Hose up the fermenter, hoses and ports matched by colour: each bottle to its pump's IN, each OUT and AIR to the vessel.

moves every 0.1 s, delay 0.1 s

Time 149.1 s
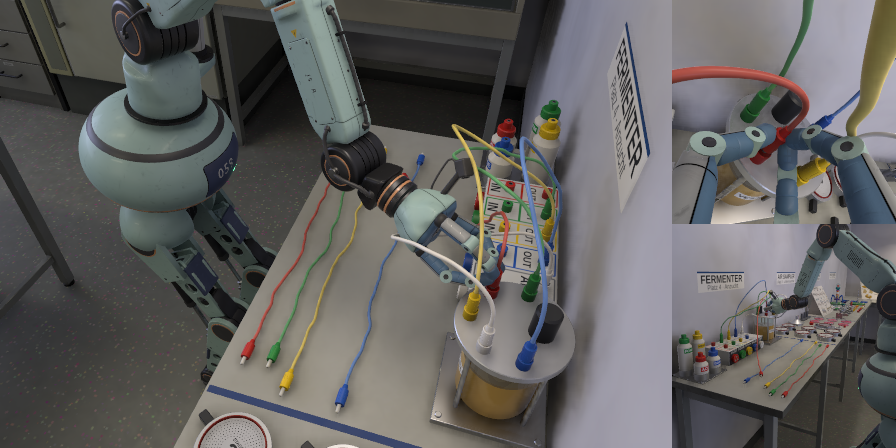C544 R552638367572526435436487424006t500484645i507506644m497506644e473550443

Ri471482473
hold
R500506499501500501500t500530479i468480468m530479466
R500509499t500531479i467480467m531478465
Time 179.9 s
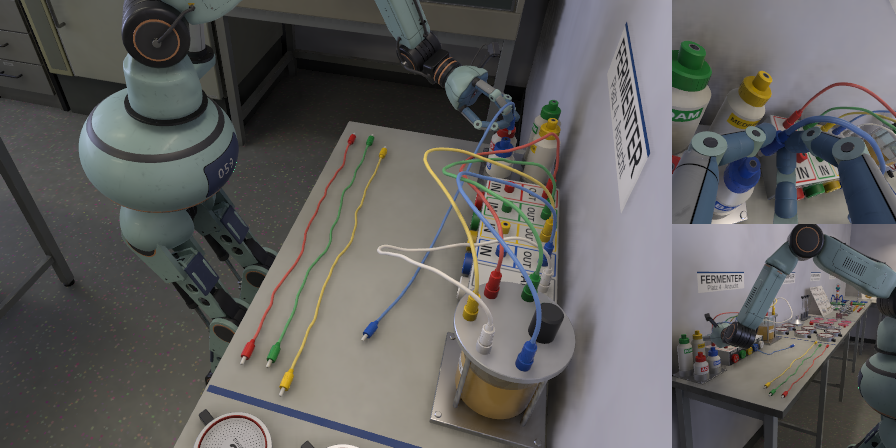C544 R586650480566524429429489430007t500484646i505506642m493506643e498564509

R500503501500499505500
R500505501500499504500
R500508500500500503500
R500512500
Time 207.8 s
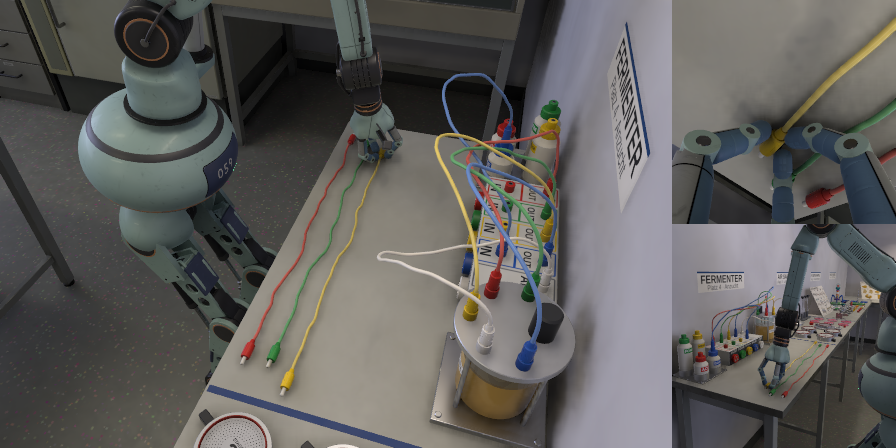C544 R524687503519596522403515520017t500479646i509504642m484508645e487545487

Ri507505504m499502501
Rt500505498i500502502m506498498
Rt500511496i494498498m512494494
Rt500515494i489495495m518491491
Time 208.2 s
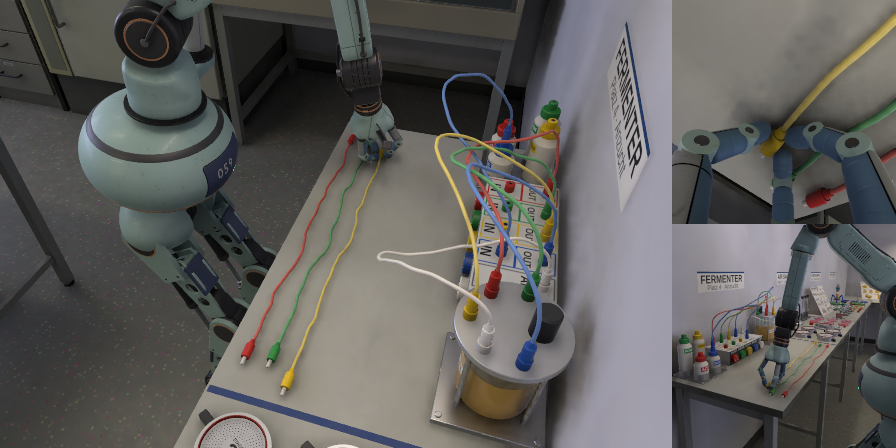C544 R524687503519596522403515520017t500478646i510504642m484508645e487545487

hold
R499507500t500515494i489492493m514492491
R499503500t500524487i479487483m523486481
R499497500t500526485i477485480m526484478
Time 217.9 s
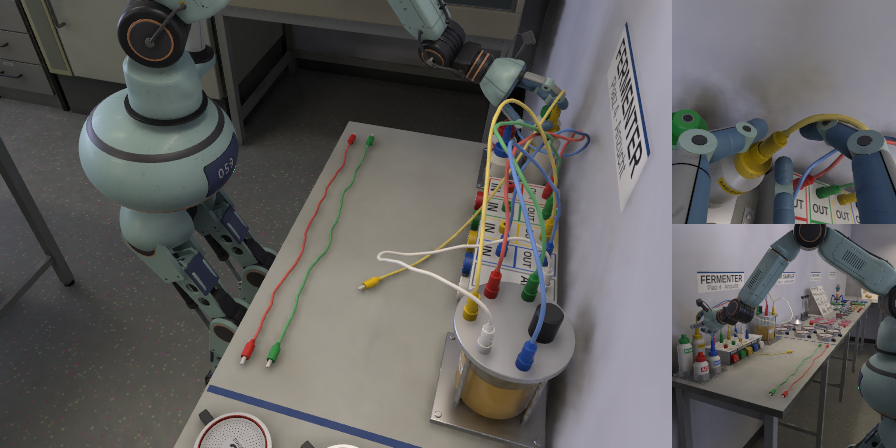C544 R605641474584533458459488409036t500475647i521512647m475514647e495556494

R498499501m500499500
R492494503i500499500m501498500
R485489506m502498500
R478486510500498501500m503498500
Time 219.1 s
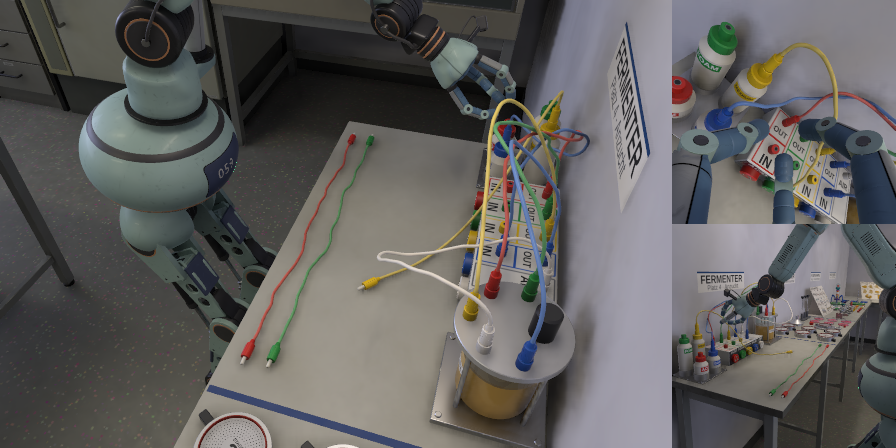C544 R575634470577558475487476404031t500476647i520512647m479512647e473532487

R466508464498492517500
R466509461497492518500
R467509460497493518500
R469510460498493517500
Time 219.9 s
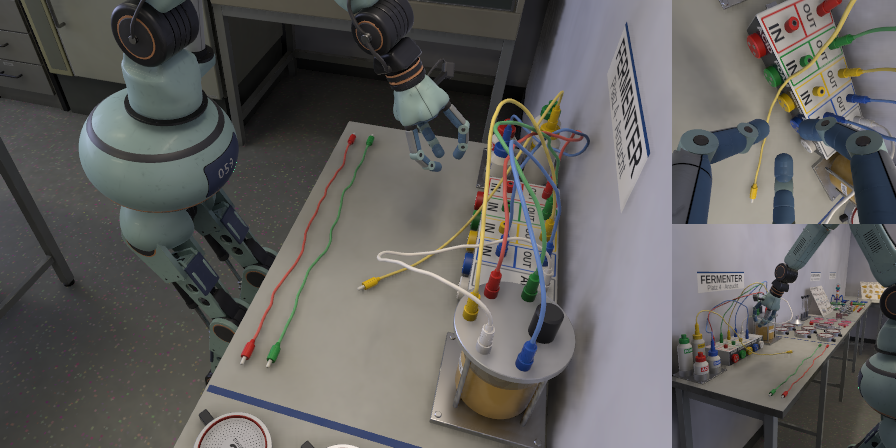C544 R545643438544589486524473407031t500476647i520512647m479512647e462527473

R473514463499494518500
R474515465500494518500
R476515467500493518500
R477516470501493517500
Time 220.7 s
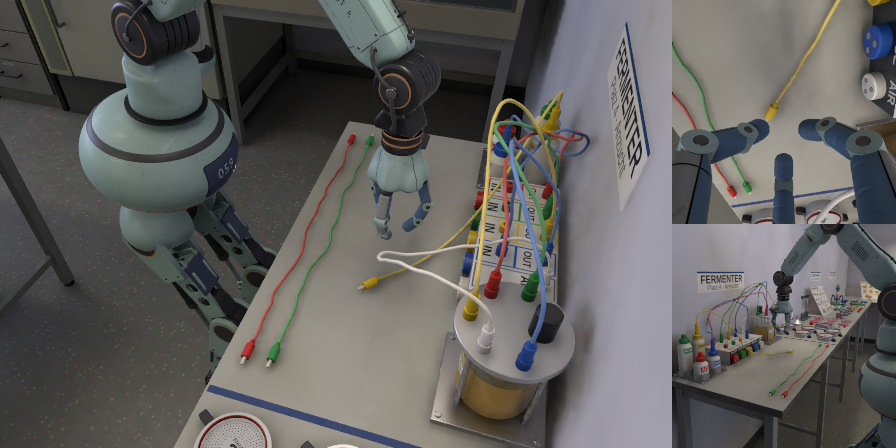C544 R523657410496600493552496415031t500476647i520512647m479512647e471539456

R487525485503492516500
R492525491502493513500
R496524495502494510500
R498521498501497506500
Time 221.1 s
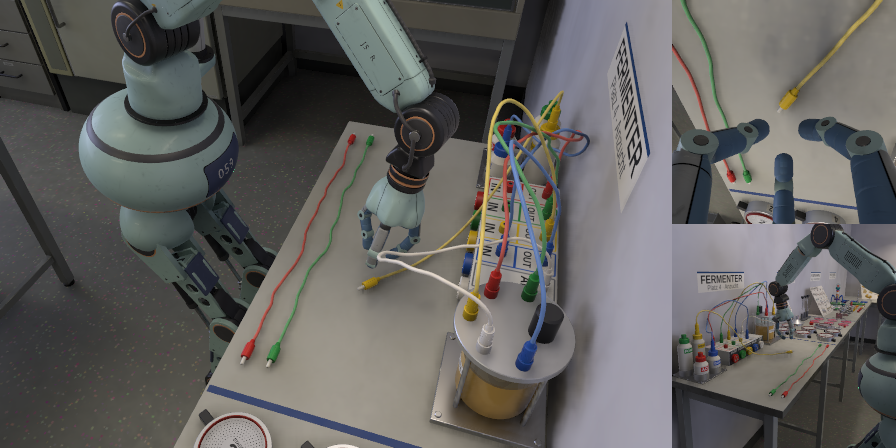C544 R518668404475597495560511421031t500476647i520512647m479512647e479551449

R500516500
R500509501
R500503500500500500500
R500500500
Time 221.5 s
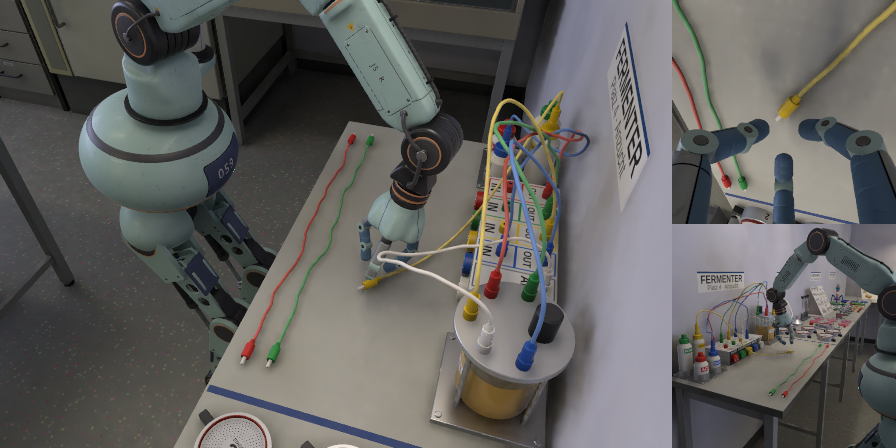C544 R517673404472596495561514422031t500476647i520512647m479512647e482557447

hold
R500501500
R500506501
R500512501500501500500
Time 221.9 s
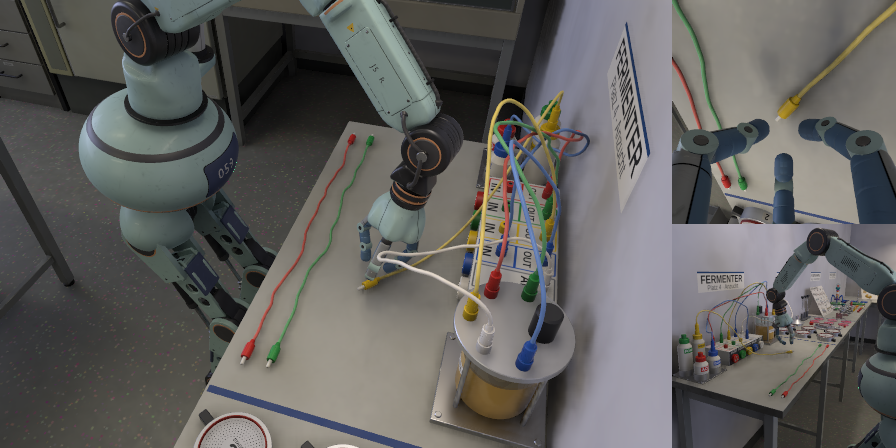C544 R517674404472596495561514422031t500476647i520512647m479512647e482558446

R500517501500502500500
R501519501500502500500
R500517501
R500512500
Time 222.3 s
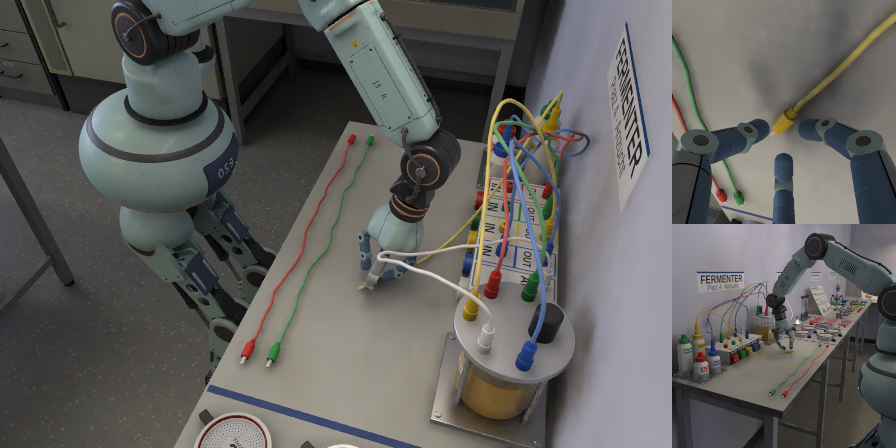C544 R518681404471596496559515421031t500476647i520512647m479512647e484562445

R500506500
hold
hold
R500501500t500501500i499499500m501500500
R500507500t500505500i496497500m504498500
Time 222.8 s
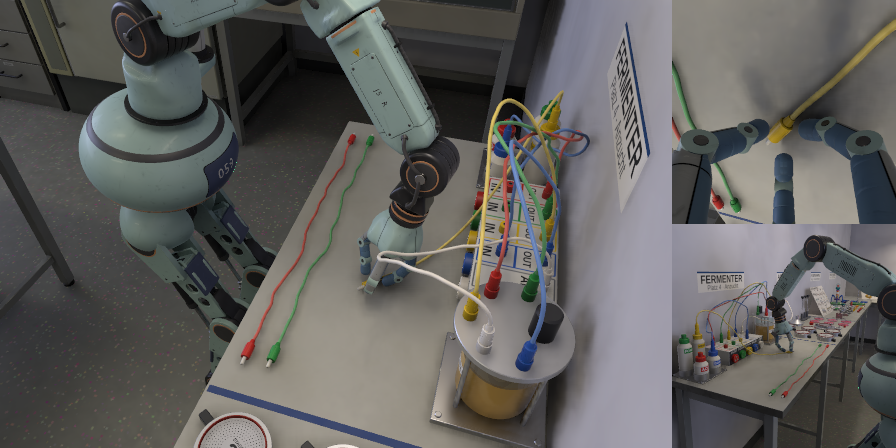C544 R518683404472596496559514421031t500476647i520512647m479512647e485564445

R500513500
R500515500t500505500i496498500m504497500
R498515500i498500502m504497500
R498512500t500499500i506504504m504497500
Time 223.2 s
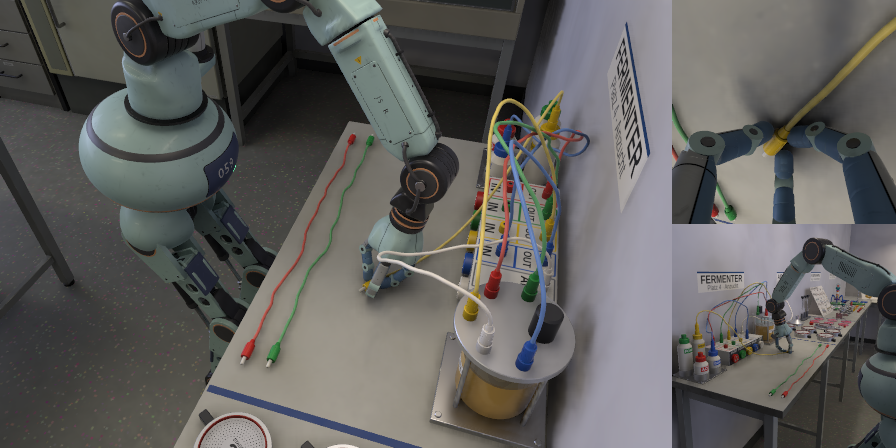C544 R518687404472596496559514421018t500481647i510506643m483509647e486566444

Rm505498500
hold
R497511501t500503499i503502503m503500499
Rt500509496i496498499m510496495
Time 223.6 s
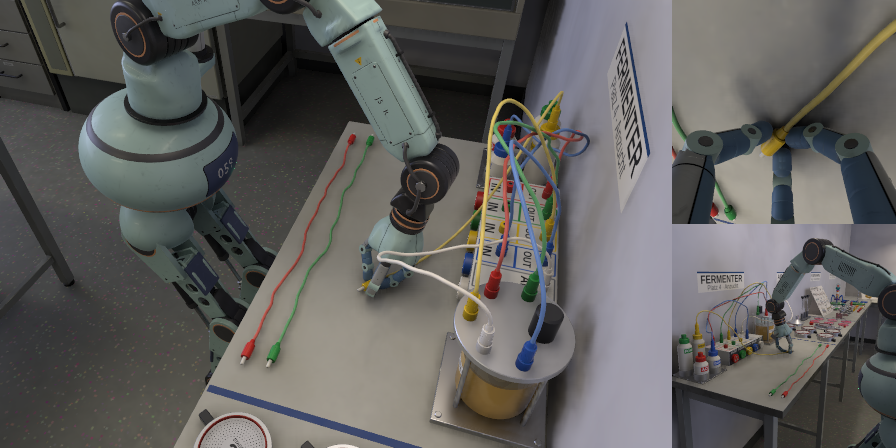C544 R518687404472596496559514421016t500480646i509505642m485507646e487567444

Rt500514494i490495495m517492491
Rt500515493i489493494m518491490
Rm514492492
Rt500513495
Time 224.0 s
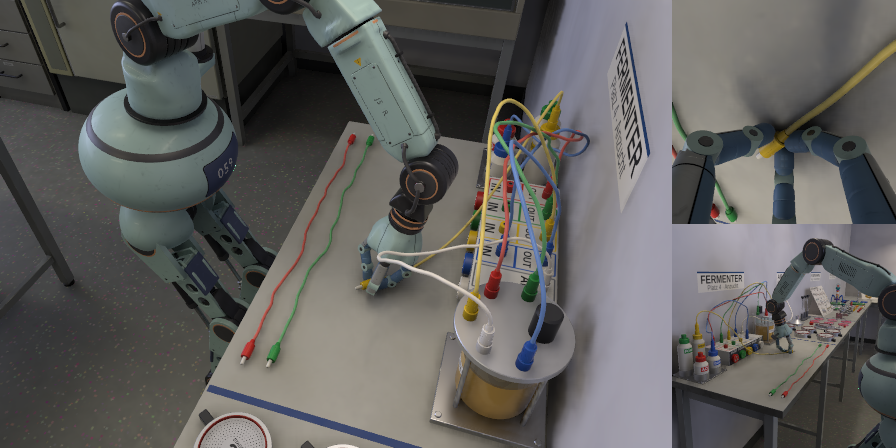C544 R518687405471596496559515421008t500482645i506506642m491506643e486567444

hold
R499508499t500517493i488491492m516491490
R499501499t500525486i479485482m526485479
R500491499t500528483i476484478m528483475
R500476499499500499500i476483477
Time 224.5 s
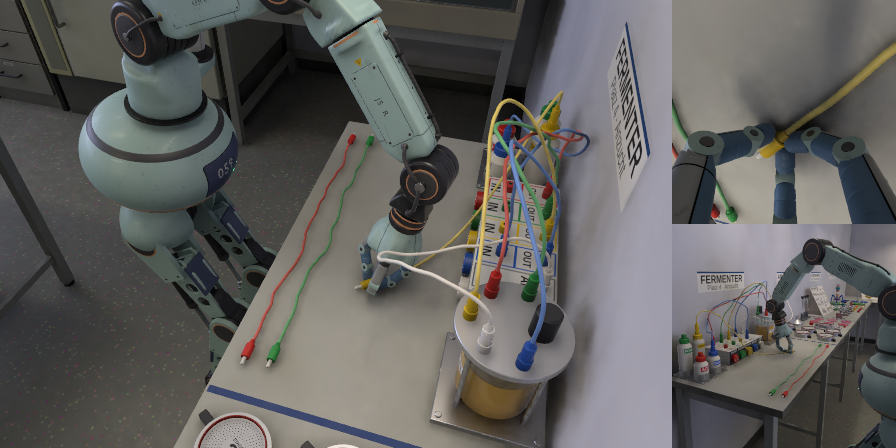C544 R518687405471596497559515421007t500483645i505506642m493506643e486567444

R500464500498501497500t500523487i481486484m521485482
R502462502494502493500t500520489i484488488m518487486
R505465504491503489500
R509469505490503486500
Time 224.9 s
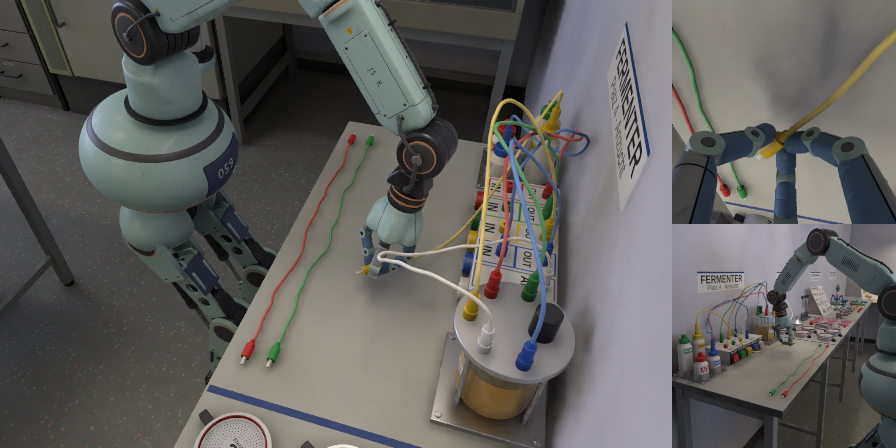C544 R518674405476597493559508419006t500483645i505506642m493506643e482556448

R511474506490503484500
R513479506491503483500
R513482507492503483500
R514484507494503483500
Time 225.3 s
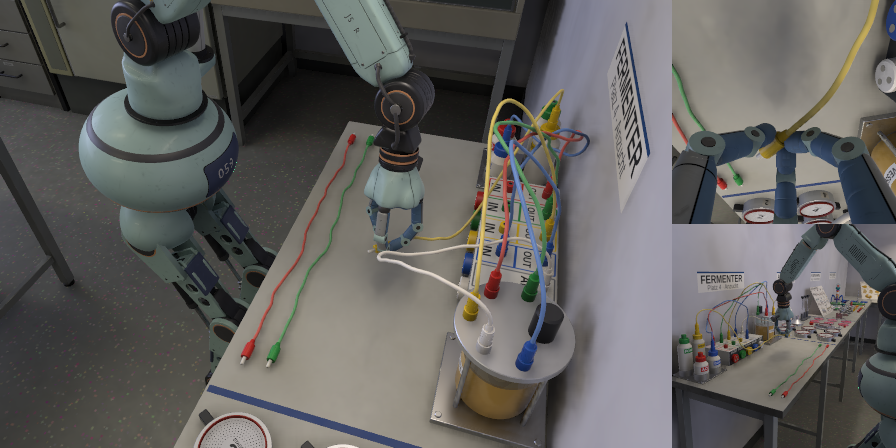C544 R523663407498598479554483417007t500483645i505506642m493506643e474541456

R515486508495503482500
R515488508496503482500
R515488508498503481500
R515489508499503481500
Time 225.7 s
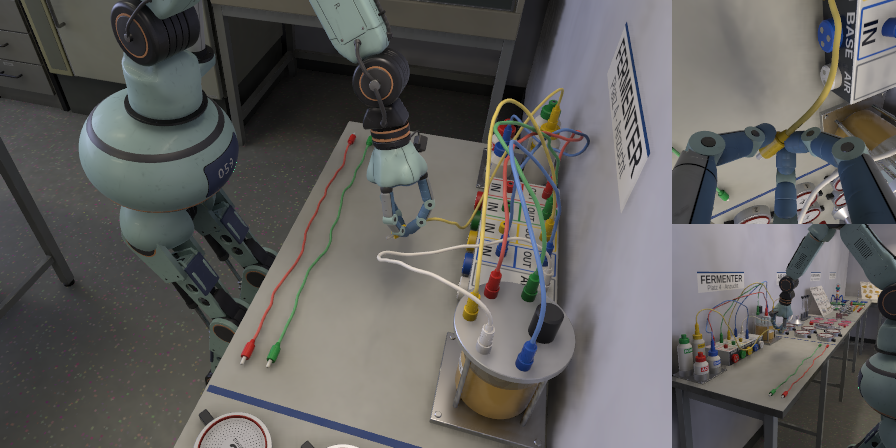C544 R530656409522593470543463417007t500483645i505506642m493506643e468534461

R515491507500503481500
R516492508502503481500
R515493508503503482500
R516494509504502481500
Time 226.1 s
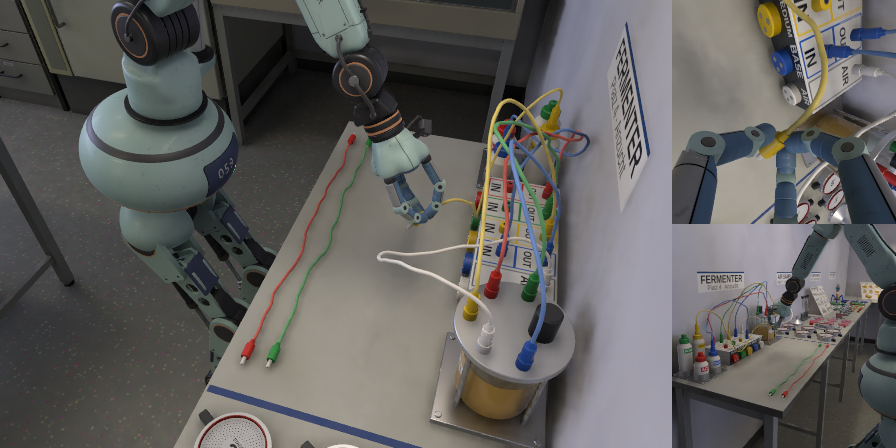C544 R537652412546583469526454415007t500483645i505506642m493506643e465532463

R516495508505501481500
R517496507506501482500t500522488i482487485m520486484
R518496507507501482500t500521489i483487487m519487485
R518496507508501482500t500520489i484488487
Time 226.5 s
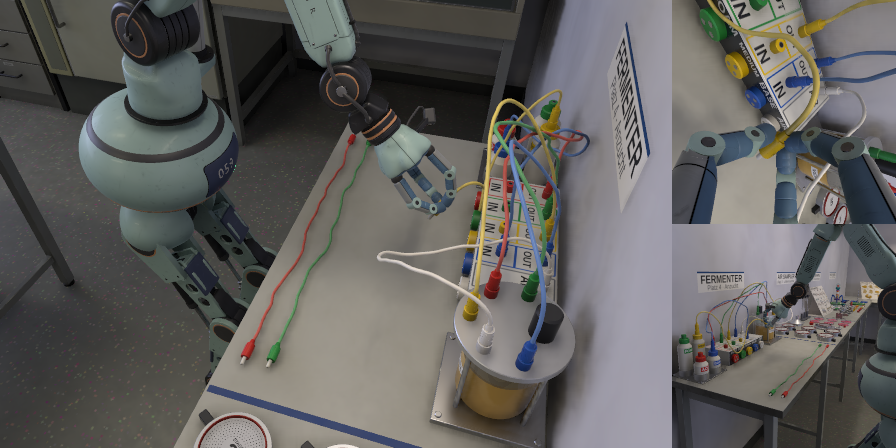C544 R545649416566570472511454412006t500483645i505506642m493506643e466533462

R517498506509500483500t500523487i481486484m521485482
R518499506509499483500t500526484i478484480m524483478
R520500505510499483500t500523487i481486484m522485482
R521502504510498484500t500522488i482486485m521486484
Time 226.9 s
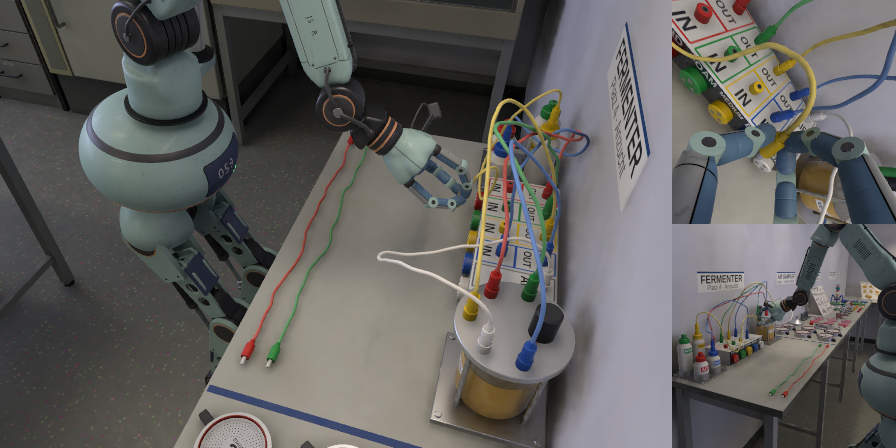C544 R554647419582554480500465406006t500484645i505506642m493506643e470537457

R522505504510497484500t500523487i481486484m521485482
R523508503510497484500t500522487i482486485m521486483
R524511502510497485500t500522488i482487486m520486484
R524515501509497488500t500525486i479485482m523484480
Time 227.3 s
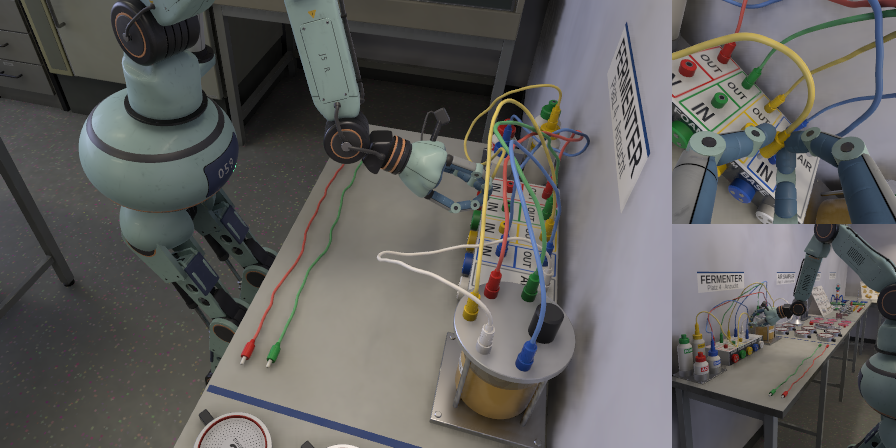C544 R564648421593536490497480402006t500483645i505506642m493506643e477548451

R522517501507497491500t500527483i476483478m526483476
R517515500503498495500t500528482i475483477m527482475
R512512500t500526484i477484480m525483478
R507508500t500521489i483487487m519486485
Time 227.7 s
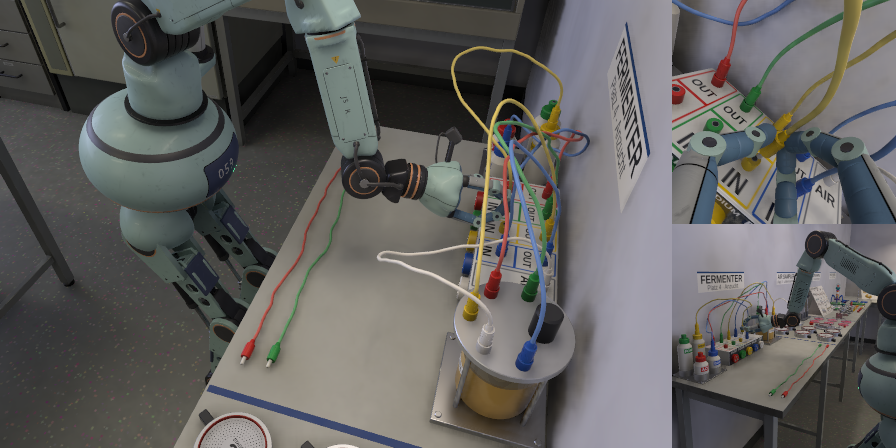C544 R573654421597524496499490401006t500484645i505506642m493506643e484561446

Rt500520489i484488487m519487485
hold
Rt500521489
hold
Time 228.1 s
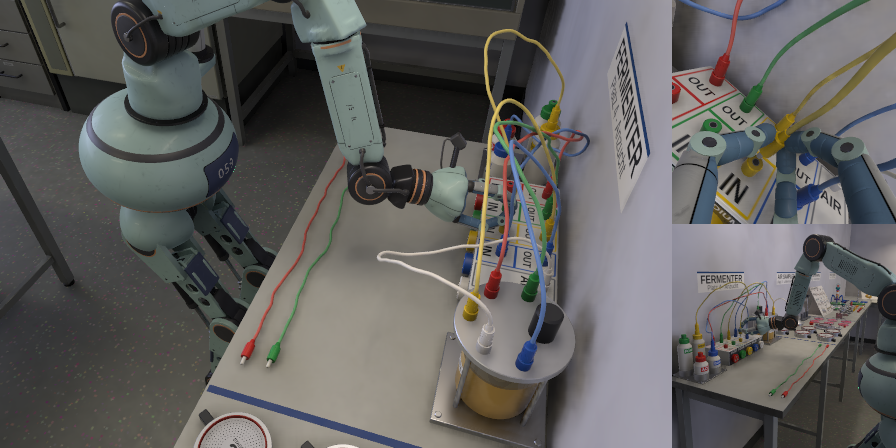C544 R575656421597523496499489401006t500483645i505506642m493506643e486563446

hold
hold
hold
R500501500498500500500
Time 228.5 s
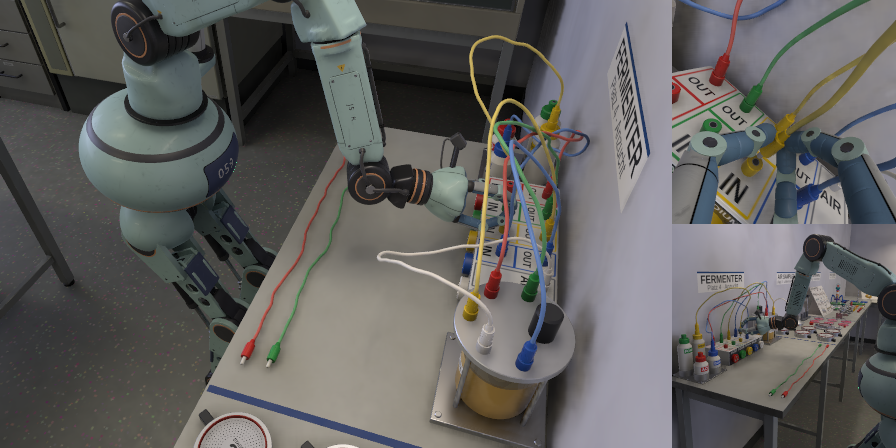C544 R575656421597523496499489401006t500483646i505506642m493506643e486563446

R500502499496499500500
R500506500496499500500
R500509500497499500500
R500511500
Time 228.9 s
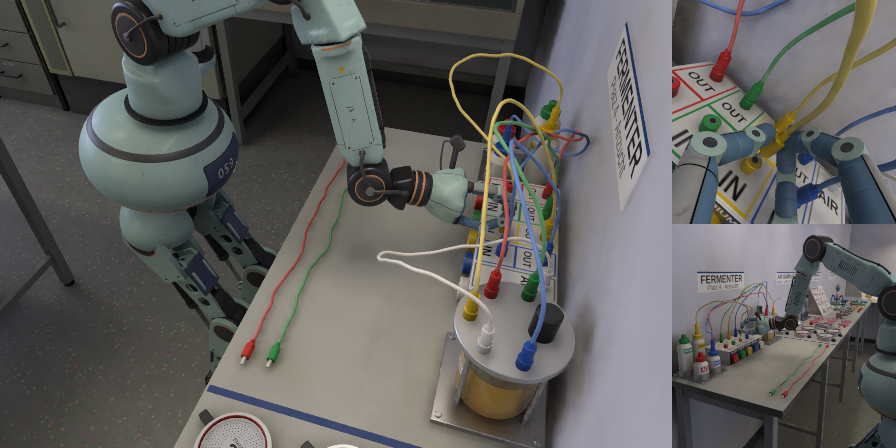C544 R575657421597523496500485401006t500483646i505506642m493506643e486564445

R500511499501500501500
R500508500
R500506500t500524486i480485483m522484481
Rt500526484i477483480m525483478
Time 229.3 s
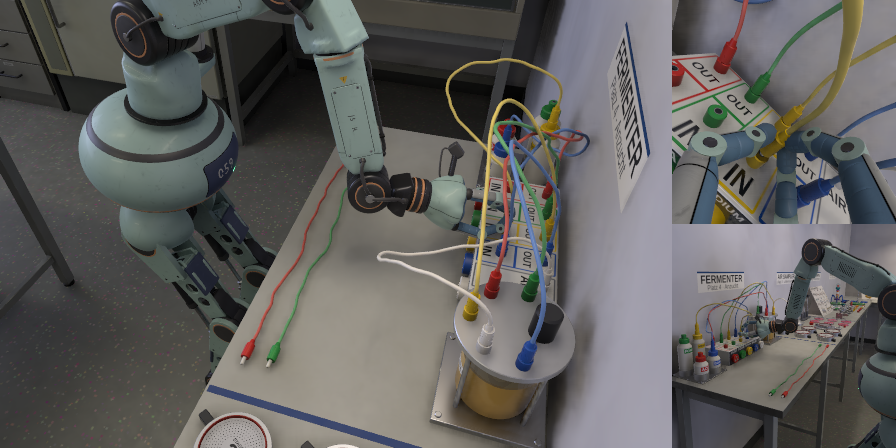C544 R575661421597523497500485401007t500484646i505506642m494507643e487567444

Rt500529481i474482476m527481474
hold
hold
R500505500t500532478i471480471m530480469
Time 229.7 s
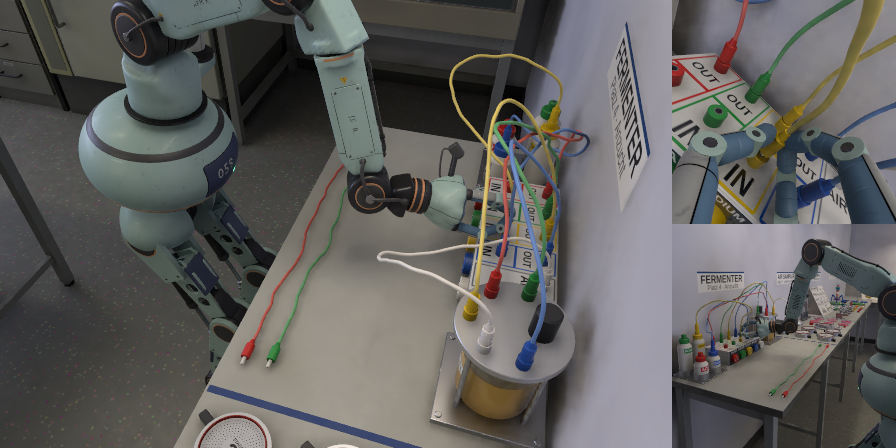C544 R575661421597523497500485401006t500484646i505506642m494506643e487567444

R500509499501500501500i471480470m531479468
R500512499502500502500t500533477i470480470
R500514499
R500515499
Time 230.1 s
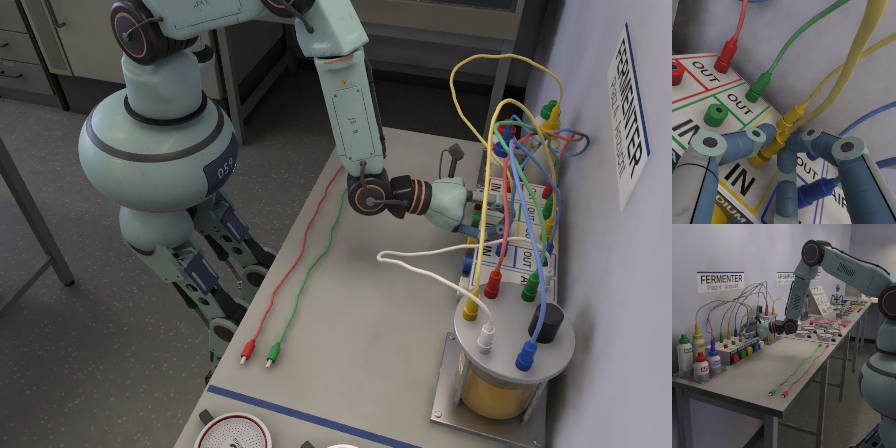C544 R575662421597523497500486401006t500484645i506506642m495506643e488568444

hold
hold
hold
R500510499
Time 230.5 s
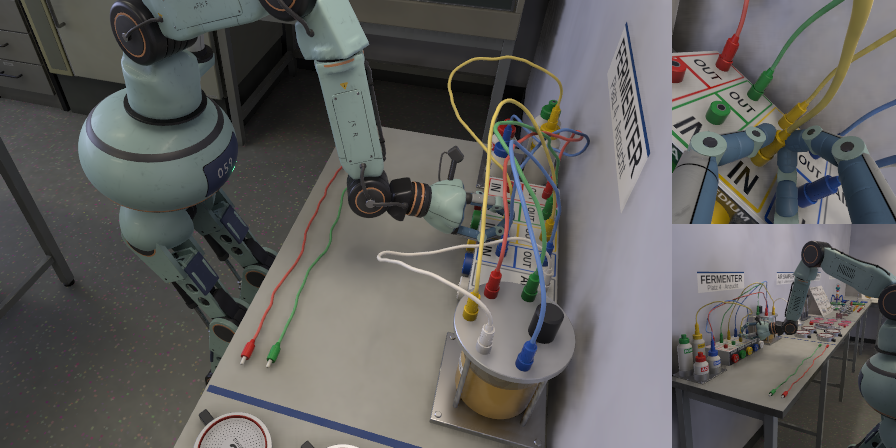C544 R575663421597523497500487401006t500484646i506506642m496506642e488569444

R500506498
R500502498
R500500498
R500497499
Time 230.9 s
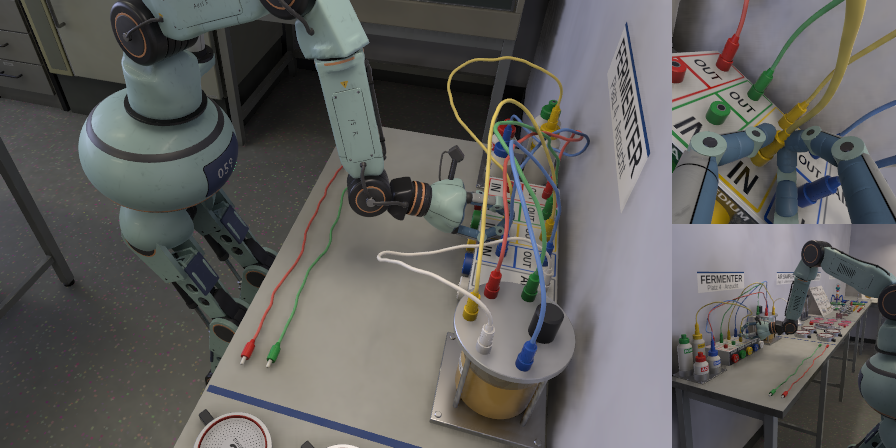C544 R575663421597524497501487401005t500484646i505505642m495506643e487568444

hold
hold
hold
hold
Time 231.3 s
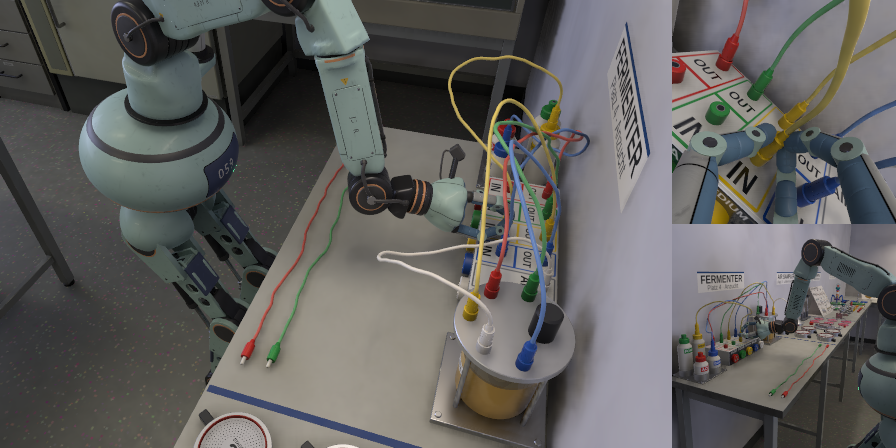C544 R575662421597525497501487401005t500484646i505505642m494506643e487567444

hold
R500498499
R500500500
hold
hold
